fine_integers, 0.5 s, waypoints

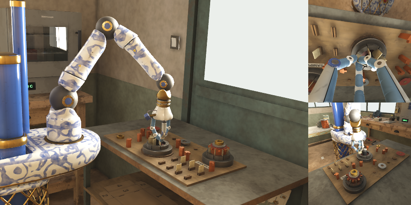R 430 -181 95, 3 8 -100, 41 91 9, 3, tips 0 -15 147, 6 2 145, -6 2 145. Base. Camera -486 -1284 583, 60 76 -23, 79 -61 5
42985,-18087,9528,6623,30527,1348,276,0,-1549,14717,595,185,14464,-618,176,14466,0,0,0

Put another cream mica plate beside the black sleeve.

43144,-17813,9127,6541,30531,1556,1186,0,-1545,14721,-1372,-65,13270,1264,119,13386,18,-1,2
